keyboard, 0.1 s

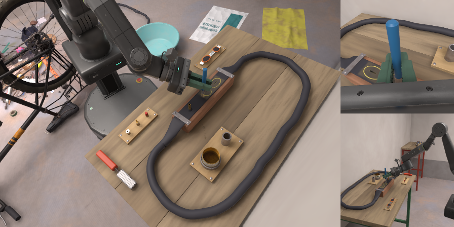R 62 546 441, 91 37 -17, -19 2 -98, 12. Camera 1462, -9 84 53, 99 11 0

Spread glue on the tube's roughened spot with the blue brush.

> a1 s1 x12
